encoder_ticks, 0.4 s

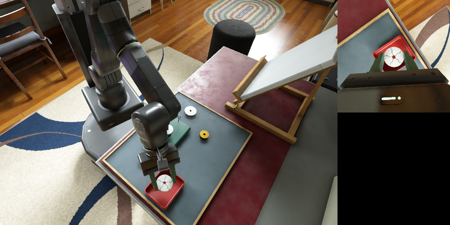R joints -6 30 89 -13 36 -154, 632 -31 71, 44 -8 -89, -18 -98 0, 49. Torso joints 192. Camera 797 -129 670, -51 34 -79, 54 84 1
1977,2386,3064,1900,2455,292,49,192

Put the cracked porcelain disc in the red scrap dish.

1980,2394,3065,1899,2443,300,44,192
